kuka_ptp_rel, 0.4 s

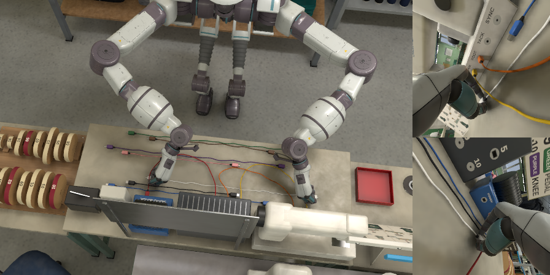R joints 137 34 -112 97 43 -85 63, 883 -214 21, 7 -57 -82, 99 -3 11, 4, tips 20 41 153, 24 76 155, 9 54 92. L joints 134 57 -108 97 37 -72 47, 873 472 21, 5 58 -81, -99 -5 -10, 5, tips 20 -40 153, 24 -75 155, 9 -55 93. Torso joints 278. Base. Camera 1466 73 1757, -42 -4 -91, -13 99 1

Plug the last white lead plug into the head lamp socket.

R: GRIP(0.0)
R: SET_thumb({thumb_x 0.4, thumb_y 6.2, thumb_z -1.6})
R: SET_index({index_x 0.7, index_y -8.2, index_z -1.5})
R: SET_middle({middle_x 0.0, middle_y 0.3, middle_z -2.5})
L: GRIP(0.0)
L: SET_thumb({thumb_x 0.1, thumb_y -5.6, thumb_z -0.6})
L: SET_index({index_x 1.3, index_y 6.9, index_z -1.4})
L: SET_middle({middle_x 0.0, middle_y 0.1, middle_z -2.0})
